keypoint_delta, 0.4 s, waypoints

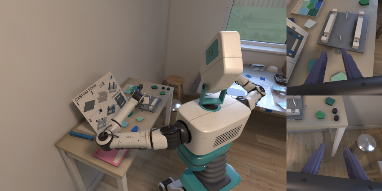R 422 683 1175, -51 77 39, 62 0 79, 50. L -25 743 961, 4 74 67, 100 0 -6, 38. Base. Camera 844, 0 57 82, 100 0 0

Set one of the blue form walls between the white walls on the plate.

R500500500501500500501500500 L424491402441503510446503468
